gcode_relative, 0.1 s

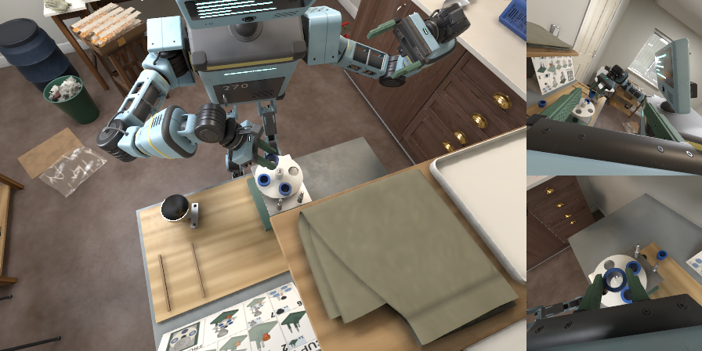R 477 14 277, 14 69 -71, 98 -20 0, 39. L 340 325 474, 31 -95 -7, -90 -31 31, 110. Base. Camera 849 -69 900, -46 7 -89, 17 99 0

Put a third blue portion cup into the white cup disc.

T1 G91 G1 X-1.8 Y19.4 Z-5.0 A-0.2 B-0.3 C2.6 S34.7
